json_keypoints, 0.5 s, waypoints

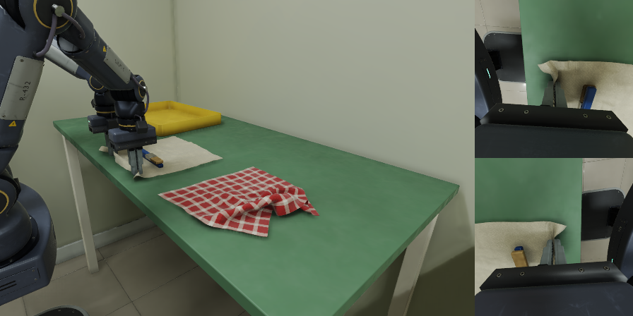R 390 -106 13, 0 1 -100, -100 3 0, 3. L 394 83 13, 0 0 -100, 100 -3 0, 2. Base. Camera 103 -838 340, 63 69 -36, 75 -66 3
{"right": {"points": [389.9, -106.9, 133.1, 402.2, -106.7, 13.2, 378.8, -106.0, 13.1]}, "left": {"points": [393.7, 82.9, 133.0, 404.7, 82.7, 13.0, 382.7, 83.3, 13.0]}, "base": [0.0, 0.0, 0.000]}

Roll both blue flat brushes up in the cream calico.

{"right": {"points": [410.9, -107.9, 152.8, 411.0, -108.0, 32.3, 391.1, -107.4, 34.0]}, "left": {"points": [414.0, 83.0, 152.6, 413.8, 82.6, 32.1, 393.9, 83.3, 33.8]}, "base": [0.1, -0.2, 0.000]}
